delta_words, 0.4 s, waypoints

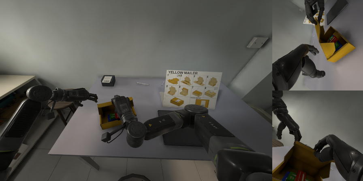R -108 382 336, -41 64 66, -21 -76 61, 0, tips 17 41 123, 24 53 124, 6 54 124, -10 43 56, -22 41 51. L -284 426 379, 4 92 40, -92 18 -34, 73, tips 15 -3 124, 23 -90 126, 6 -90 126, -10 -40 66, -21 -39 59. Base. Head -15 36. Camera 592, 1 65 76, 100 -2 0

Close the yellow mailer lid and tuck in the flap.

R right 1 down 1 away 1 tipaway 0t499529485i496486493m499489494r500500500l500500500 L right 105 down 34 away 97 tipnear 23 tipleft 6t500500500i500500500m500500500r500500499l500500500 B500500500
